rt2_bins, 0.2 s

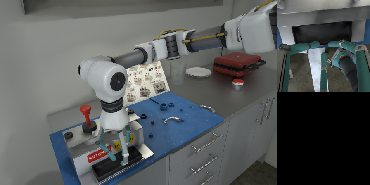R 461 -240 78, 1 -7 -100, -100 5 -1, 26, tips 0 -19 200, 17 10 199, -17 10 199. Base. Camera 381 203 525, 1 -90 -43, -100 2 -6

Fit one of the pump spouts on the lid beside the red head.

0 129 128 143 128 128 128 217 128 128 128 128 128 128 128 128 128 128 128 128
